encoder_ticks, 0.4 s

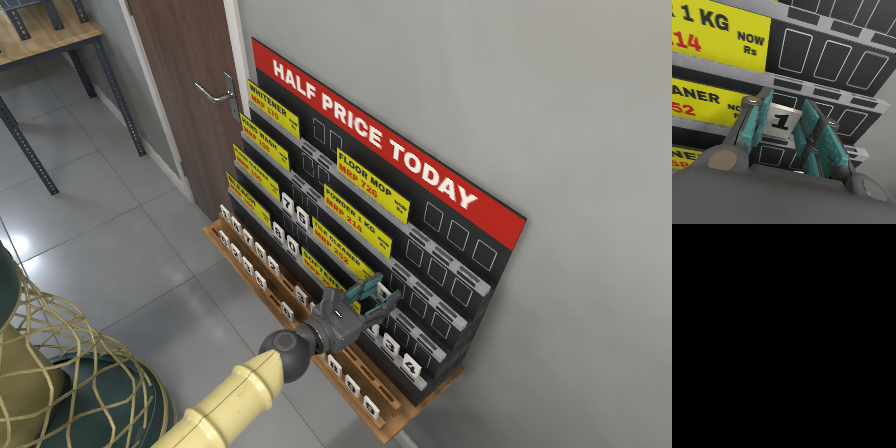R joints 82 28 83 89 -8 12 97, 939 140 235, 63 75 -18, 76 -65 -6, 39. Torso joints 656. Base. Camera 939 -359 989, -11 66 -74, 99 17 -1
2976,2365,2997,3059,1957,2185,3147,39,656,0,0,2048

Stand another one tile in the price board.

3073,2338,2878,3051,2039,2189,3149,30,656,0,0,2048
